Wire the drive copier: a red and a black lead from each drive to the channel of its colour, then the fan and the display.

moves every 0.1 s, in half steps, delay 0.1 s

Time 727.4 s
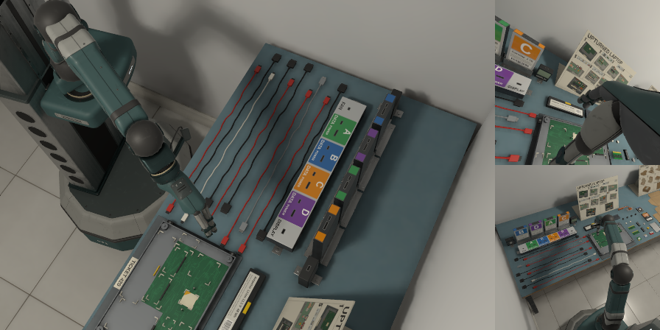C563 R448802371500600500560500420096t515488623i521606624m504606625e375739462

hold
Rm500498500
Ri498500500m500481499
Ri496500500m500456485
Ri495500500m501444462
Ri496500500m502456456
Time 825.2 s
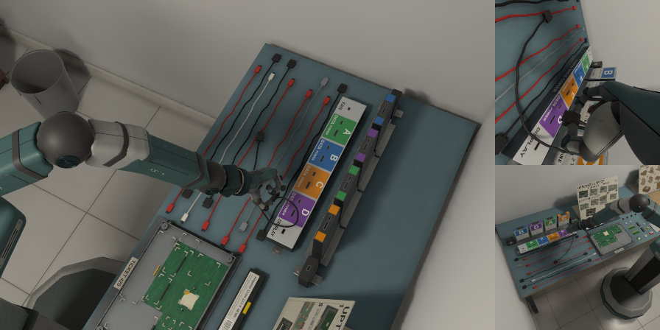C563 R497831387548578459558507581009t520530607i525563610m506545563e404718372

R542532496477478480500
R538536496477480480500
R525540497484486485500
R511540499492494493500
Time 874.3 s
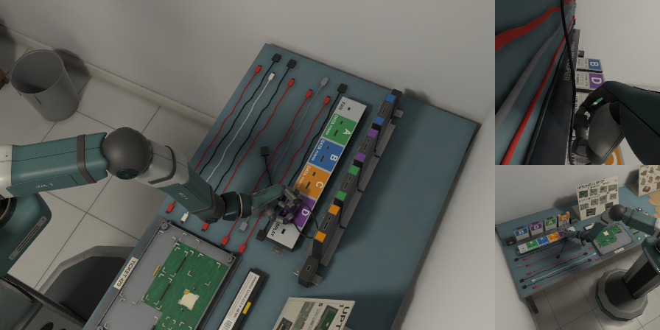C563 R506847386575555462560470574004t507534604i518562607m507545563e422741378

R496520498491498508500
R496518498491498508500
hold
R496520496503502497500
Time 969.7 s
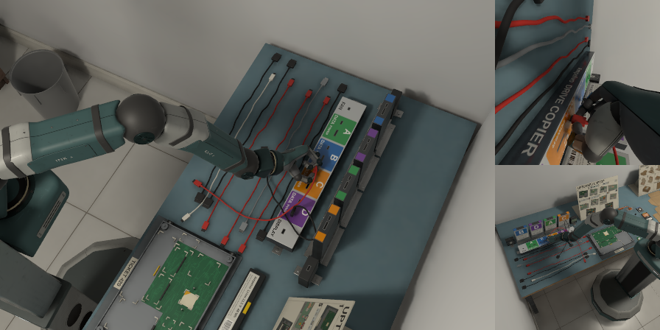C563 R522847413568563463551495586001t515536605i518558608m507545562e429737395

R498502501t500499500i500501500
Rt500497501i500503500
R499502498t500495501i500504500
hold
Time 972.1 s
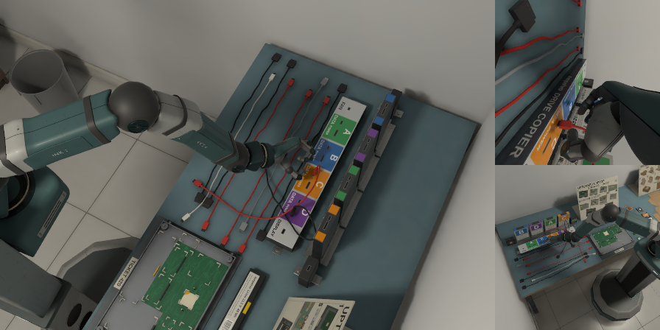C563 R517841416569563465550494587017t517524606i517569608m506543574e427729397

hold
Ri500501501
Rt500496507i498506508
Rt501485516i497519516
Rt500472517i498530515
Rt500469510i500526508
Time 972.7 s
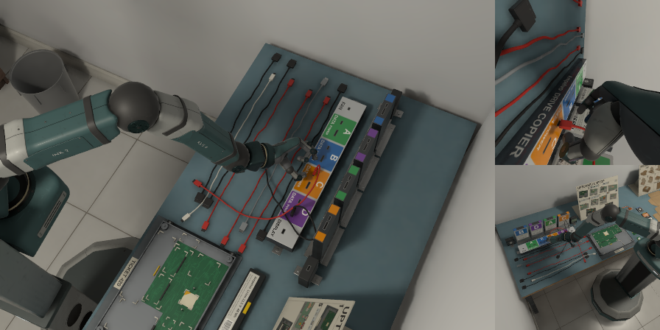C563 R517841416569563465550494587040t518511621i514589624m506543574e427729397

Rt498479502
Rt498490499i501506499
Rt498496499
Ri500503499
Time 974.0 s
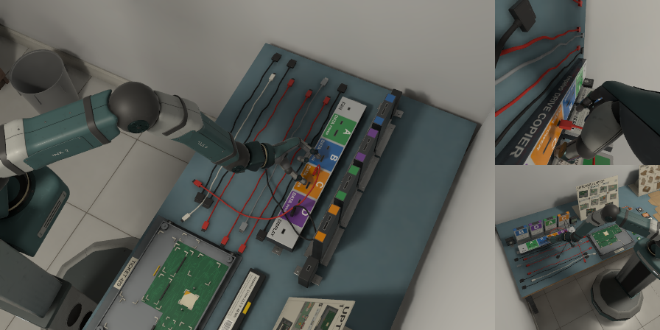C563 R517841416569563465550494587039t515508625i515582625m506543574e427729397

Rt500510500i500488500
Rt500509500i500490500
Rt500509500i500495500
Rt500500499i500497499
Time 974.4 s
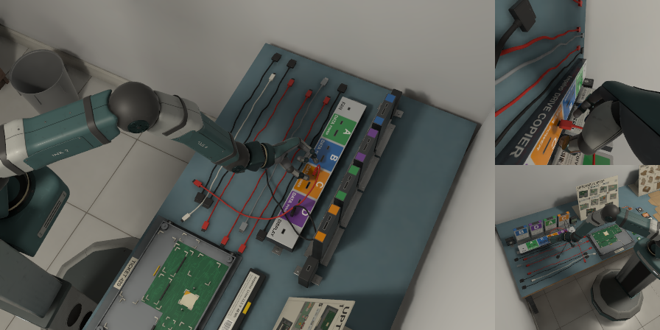C563 R517841416569563465550494587020t515521625i515569626m506543574e427729397

Rt501513497i502484496m500500498
Rt500502500i500499500m500501500
Rt501517496i501486496m500500499
Rt499497501i498507502m500500501
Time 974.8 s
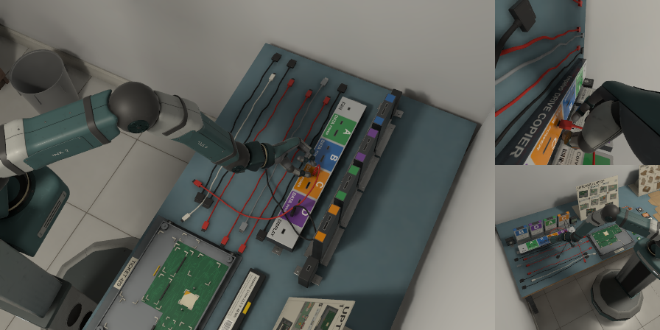C563 R517841416569563465550494587009t516528623i516561624m506543573e427729397

Rt500505499i500496499
Rt499494502i499509502m500500501
hold
hold
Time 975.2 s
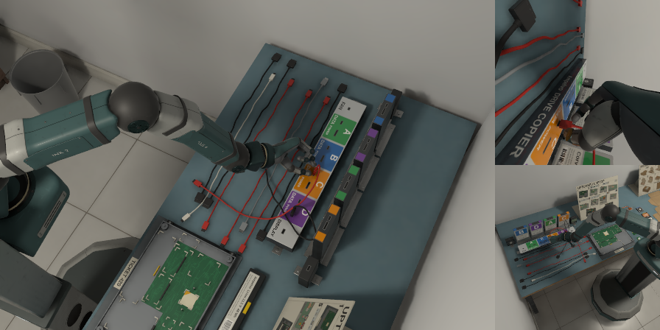C563 R517841416569563465550494587007t515531623i516562624m506543574e427729397

R502502503489494505500t500499501i499502501
R506506506478488509500
R511510503478488509500
R512512500483490506500i500499500
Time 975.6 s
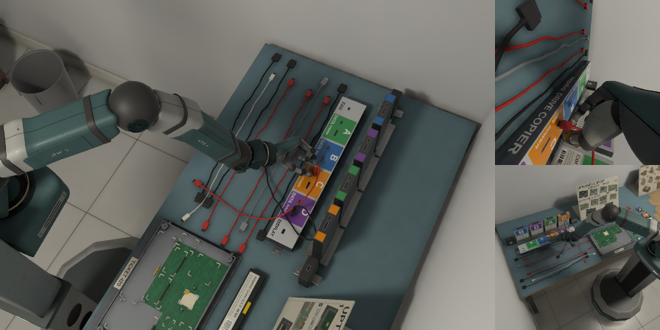C563 R517842417568562462545505589011t515528625i515566626m506543574e427729397

R508508497490494504500
hold
hold
R500500500500500500500t500506500i500494500
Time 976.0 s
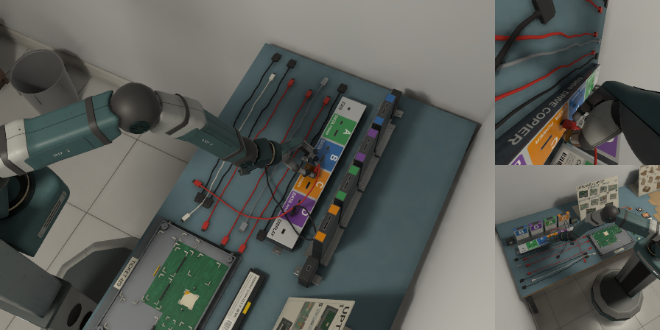C563 R519843416568561461542512590011t515528625i515566626m506543574e428730397

hold
Rt500506500i501494500
Rt500506500i501493500
Rt500500499i501494500
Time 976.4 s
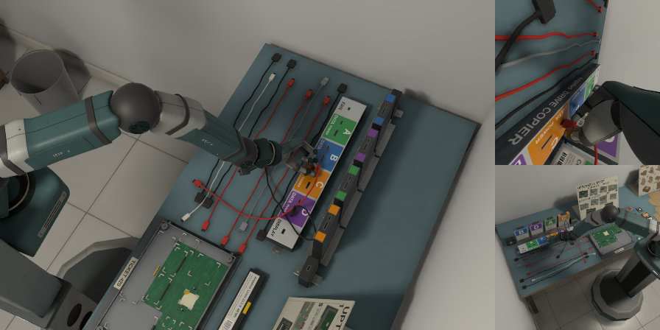C563 R519843416568561460542512590003t515533625i516560626m506543574e428730397

Rt501507498i501493498
Rt501514495i502487494m500500497
Rt502521493i503483492
Rm500500497
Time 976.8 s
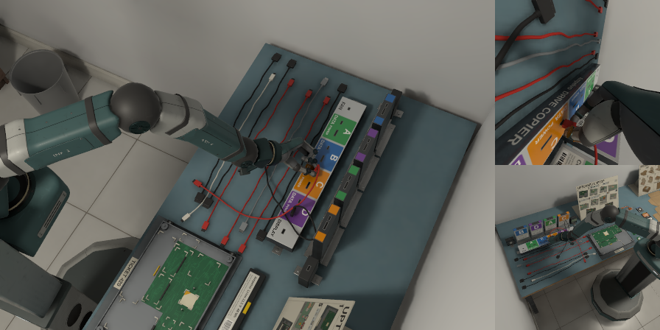C563 R519843416568561461542512590001t515534625i516558625m506544572e428730397

Rt502520493i503483493m500500497
Rm500500497
Rm500500497
hold
Rm500500497
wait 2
Rm500500497
hold
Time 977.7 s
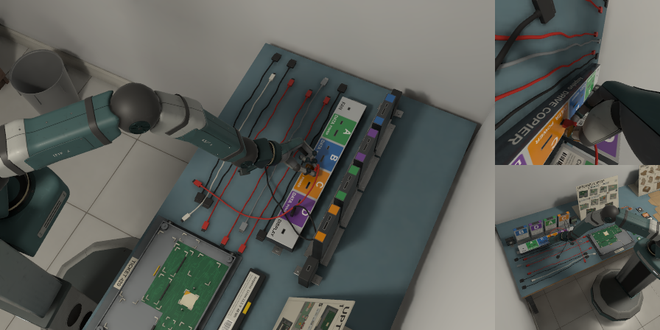C563 R519843416568561460542512590001t515535624i516558625m506544566e428730397

hold
R500498500t503527489i504476489m500501498
R501494502t504529488i505474488
R501492502t504529487i505473487
R501490502
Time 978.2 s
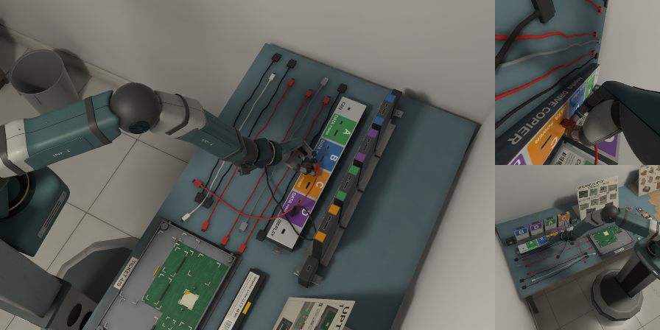C563 R519843416568562460542512590001t516535624i517558625m506545563e427730397

R501486502
R501486502
R501490502
R501490502
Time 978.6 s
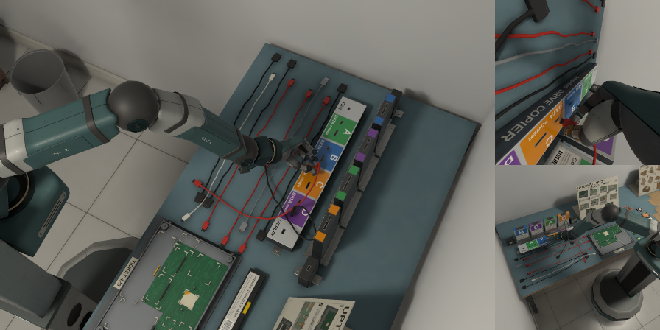C563 R519840417568561461542512590001t516536624i516558625m506545562e427728397

hold
hold
hold
B499500500
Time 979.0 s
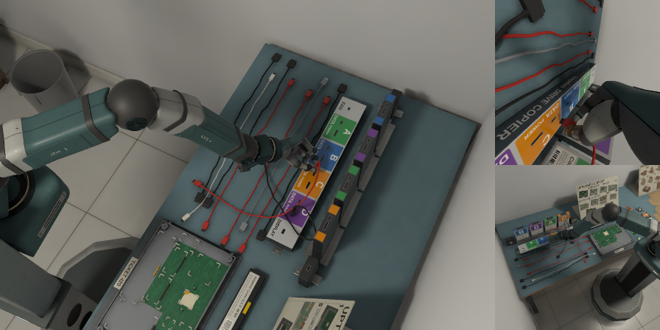C563 R519839417568561461542512590001t516536624i516558625m507545562e427727397

B490500500
B475500500
B462500500
B458500500
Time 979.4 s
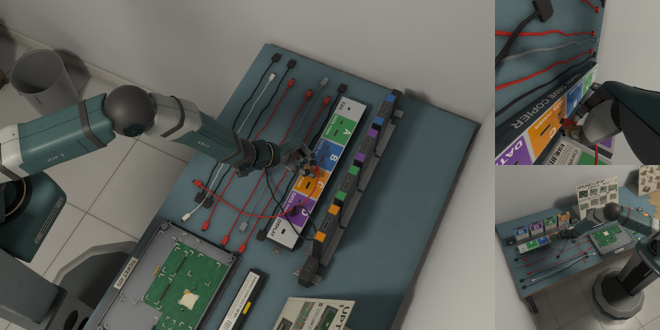C563 R516839409568561461542512590001t516536624i516558625m506545562e423727389

B465500500
B480500500
hold
hold
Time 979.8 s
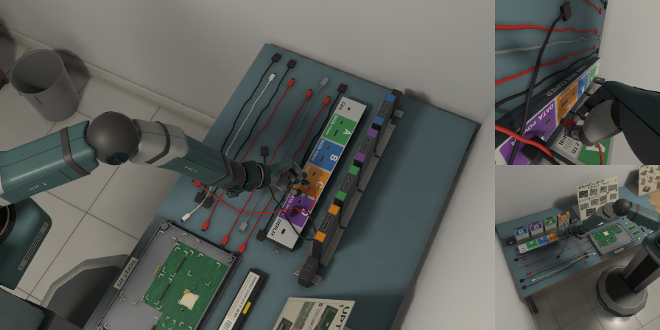C563 R512839399568561461542511590001t516536624i516558625m506545562e420727380

hold
R501498497
hold
hold
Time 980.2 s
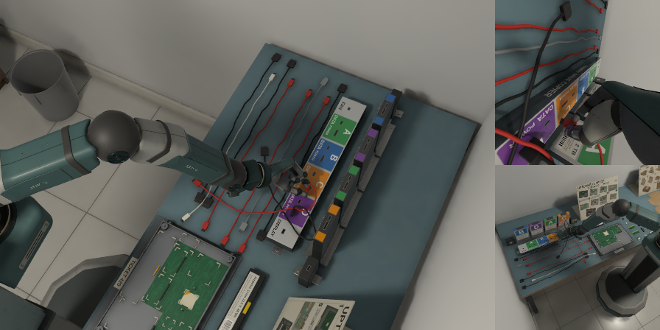C563 R512839399568561461542512590001t516536624i516558625m506545562e420727380

R497500499t503527488
R485504491497498492500
R473508484498496485500
R473512484499498487500
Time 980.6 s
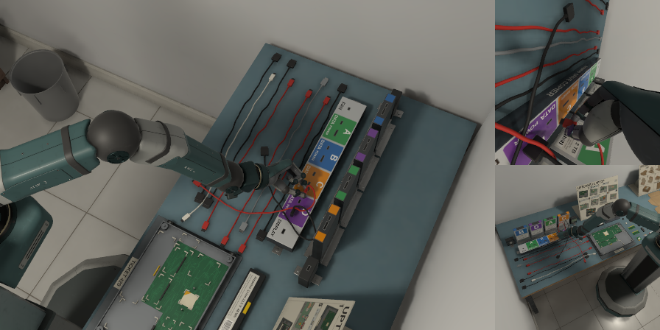C563 R510840398572557461541510591001t515536624i516558625m506545562e420727380

R484514489497498492500
R493510493
R498504497499500498500
hold
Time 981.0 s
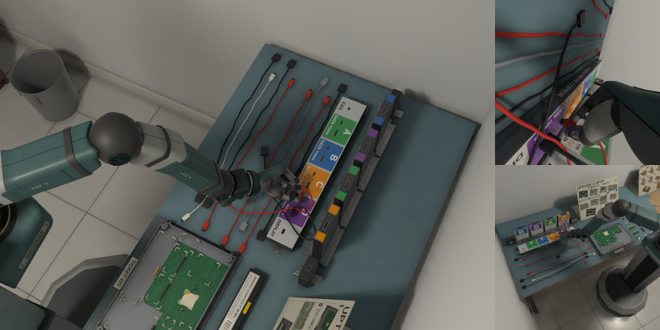C563 R508842396574554461541510591001t515536624i516558625m507545562e420728379

hold
R500502500503500493500t504532485i507468483
R500506500506500487500t504535482i507465480
Rt505536481i508464479
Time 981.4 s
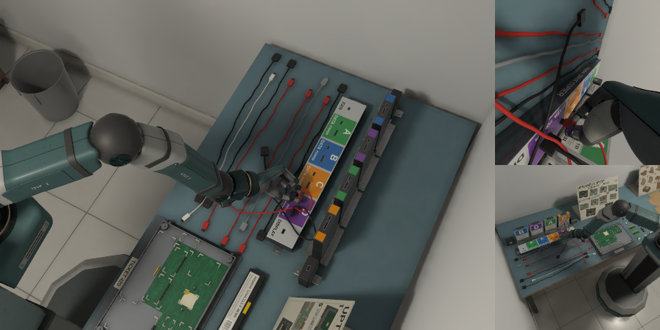C563 R508842396577551462541506591001t515536624i516558625m507545562e421730380

R500502500
R500502500501500497500
R500504500
R500506500500500500500
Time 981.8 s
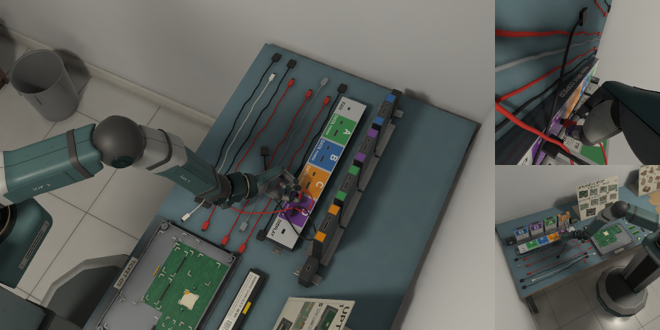C563 R508843396578550462542504591000t514536624i516558625m506545562e421732380

R499508498
hold
hold
hold
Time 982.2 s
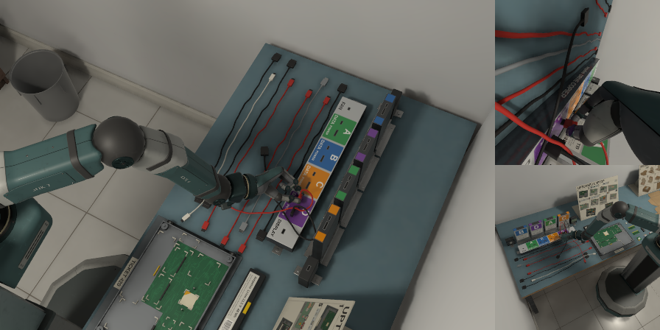C563 R507843396578550462542504591000t513537624i516558625m506545562e421732380

R499506498t508539478i509461475
R498510497502502499500i509460474
R497514495504502500500t509540477
R497516495504502500500
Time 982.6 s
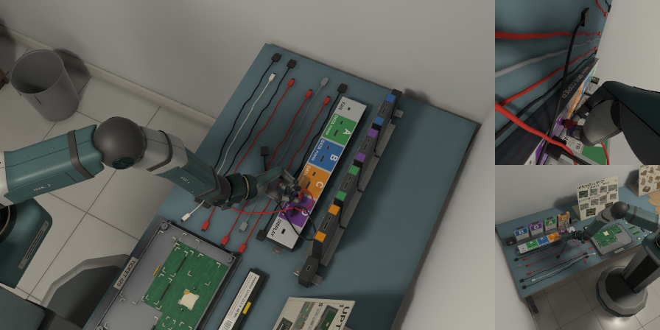C563 R507844396578549462542502591000t512537623i516559625m507545562e421733380

R497516495503502501500
hold
Rt512537479
hold
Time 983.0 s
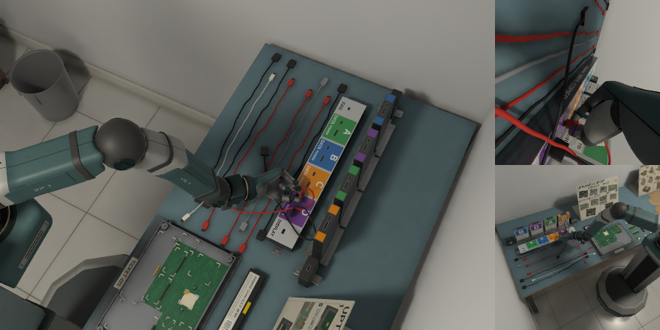C563 R507844396578549462543501590000t510539622i516560626m507545562e421734380

R497510495500500500500t513537479i510456471
R496510493506504499500t514538477i511455469
R497512492513506494500
R496512490518508491500
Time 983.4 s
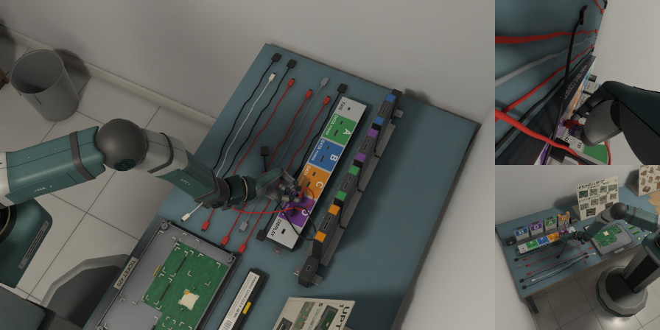C563 R507844396579549463545495589000t510540622i516561626m507545562e421735379

R495512492516506492500
R496512493511504495500
Rt516536478
hold
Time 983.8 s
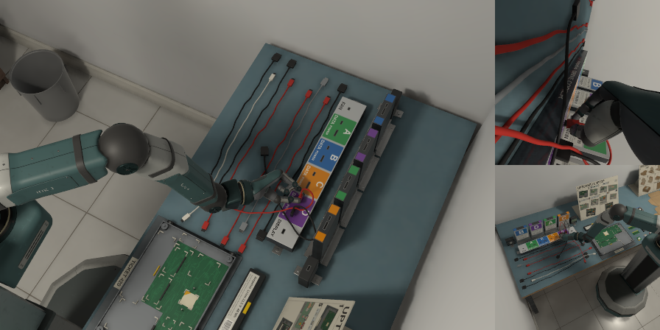C563 R507844396581548465547485587000t509541622i516561626m507545562e422738379

hold
R499510498496500505500t516533482i510457475
R500508500493498507500t516530484i509460477
R501506502490496506500t516529485i508462479
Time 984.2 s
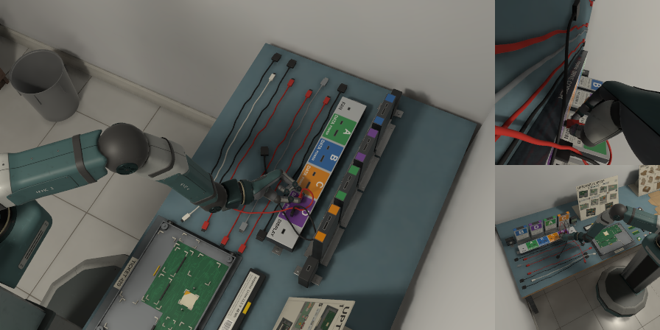C563 R507844396580548465546488588000t510540622i515561626m507545562e422737379

R502506503492496505500t516528486i508463480
Ri508465482
R501508502t515528486
R501508502499500503500i507467483
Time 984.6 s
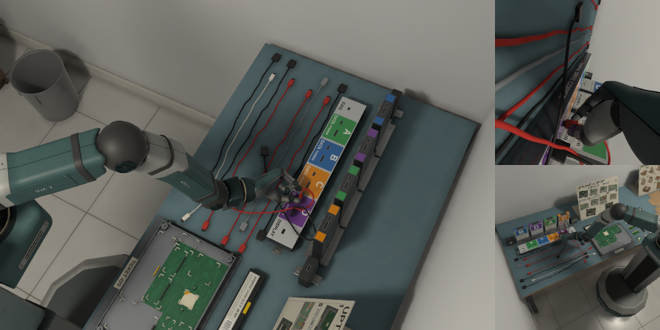C563 R508844396580548464545492589000t511538623i516560625m507545562e421736379

hold
hold
R500510500t516533483i509463479
R499510498t516537479i510460475
R498512497502500499500t516538478i510459474
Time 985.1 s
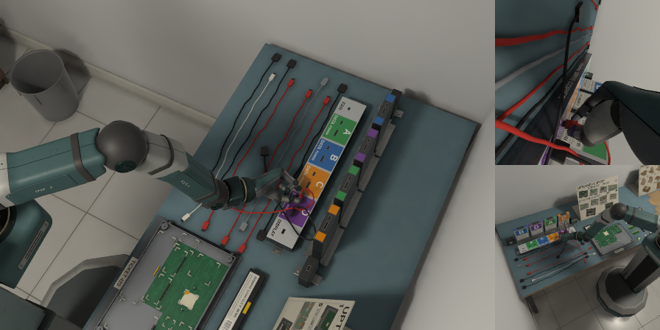C563 R508844396580549464545492589000t512538623i516559625m507545562e421736379

R497514495502502499500
R498514497503502501500
hold
hold
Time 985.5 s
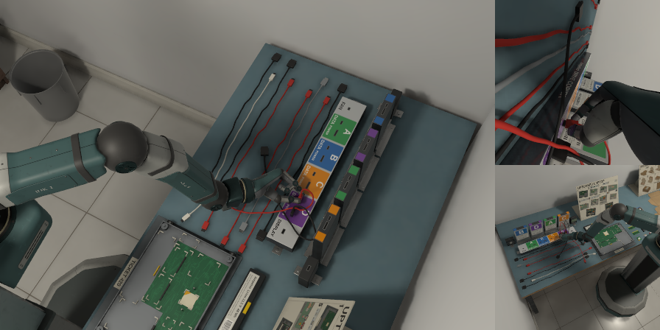C563 R508844396580548464545490589000t512538623i516559625m507545562e421737379

R499510498498500504500t517536481i510461477
R500506500496498505500t517532483i509464480
R499504503496498505500t517530485i508466482
R500500504495498503500t515530486i507468484
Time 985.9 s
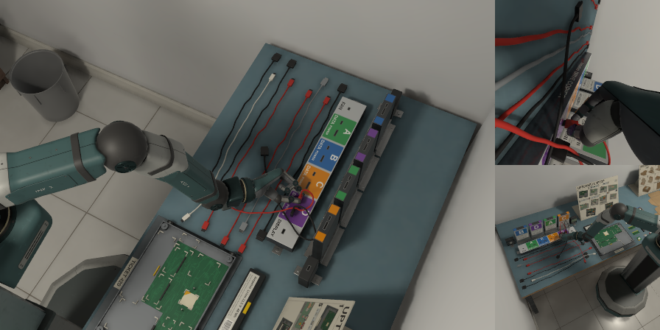C563 R508844396580549464545493589000t514537624i516559625m507545562e421735379

R501502506t513529486i507470485
R504504507t510530486
Rt508530487i506474487
Rt507530487
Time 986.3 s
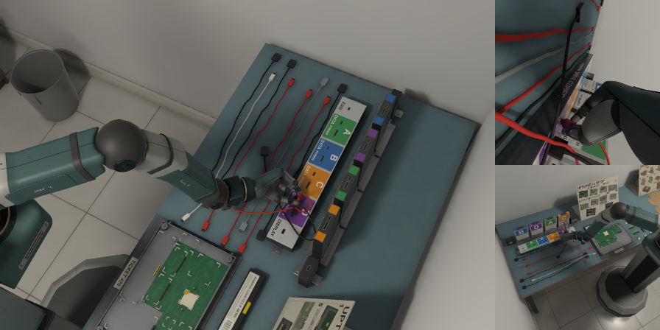C563 R508843396579549463544495589001t520534625i516556625m507545562e421735379

hold
Ri505476488
Rt507536483i507471485
R500508504t508545474i510463476
R499510503t508546473i510461474
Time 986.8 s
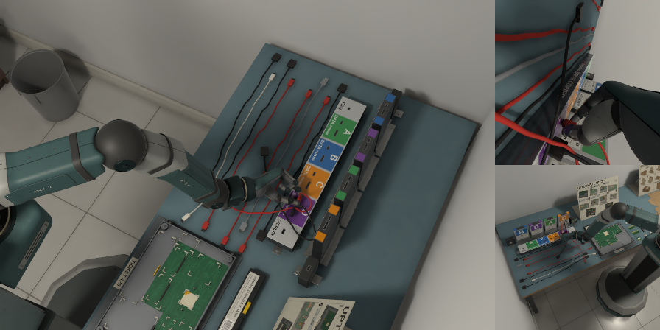C563 R508843396579549463544495589001t519534625i516556625m507545562e421735379

R501514502t508546472i510461473
R501516502
R498520501499500503500t509545473
R498522501
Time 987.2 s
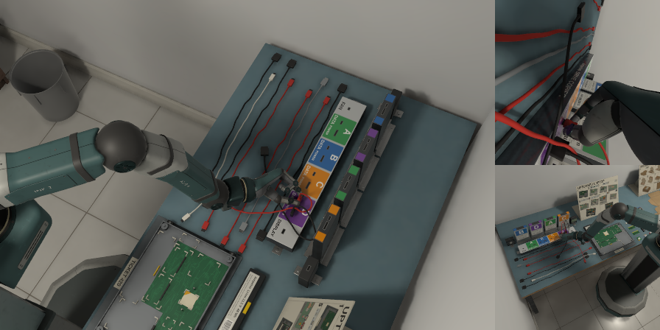C563 R507844396580548463544495589001t518535624i516556625m507545562e421736379

hold
hold
R499510503t509542476i510461475
R499504503500500500500t508537480i508465479
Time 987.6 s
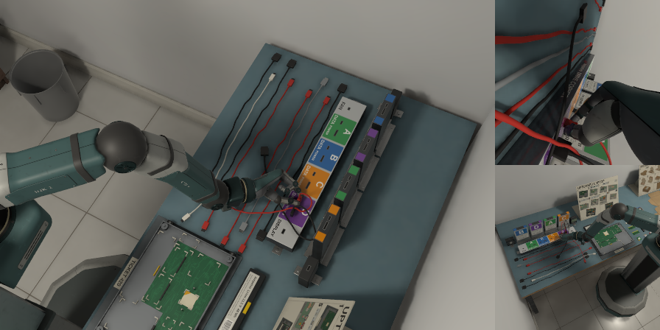C563 R507845396579548463544495590001t517535624i516557625m507545562e421736379

R501500502t508534483i507468482
R500496500t507532485i507470484
R500496500t506530487i506472486
Rt505529488i506473487
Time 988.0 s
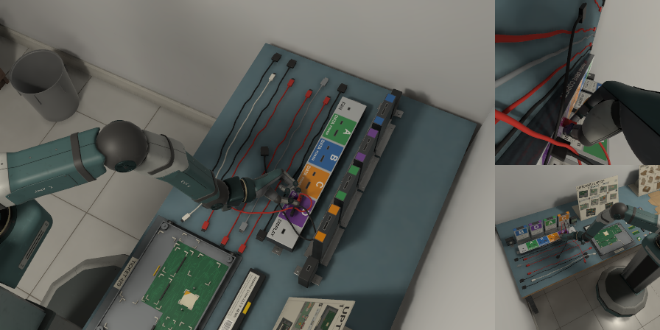C563 R507844396579548463544496590001t519535624i516557625m507545562e421735379

Rt504528488i505474487
hold
Rt503521492i504480491
Rt501507498i501493498
R500502500500500500500t500499500i500501500
R500502500t500497500i500503500
R500502500t500496500i499505500
Rt498496500i499505500m500499505
